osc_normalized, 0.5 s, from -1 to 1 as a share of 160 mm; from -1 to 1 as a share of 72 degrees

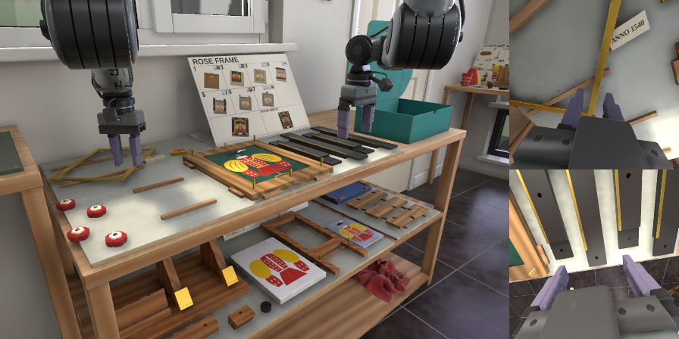R 370 -270 92, 0 0 -100, 58 -82 0, 94. L 287 325 48, 0 0 -100, -10 -100 0, 35. Base. Camera -508 46 326, 93 -4 -36, -5 -100 -1

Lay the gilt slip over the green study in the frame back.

[0.000, 0.000, 0.000, 0.003, 0.000, 0.001, -1.00, -0.006, -0.007, -0.025, 0.000, 0.000, 0.000, 0.25, 0.000, 0.000, 0.000]
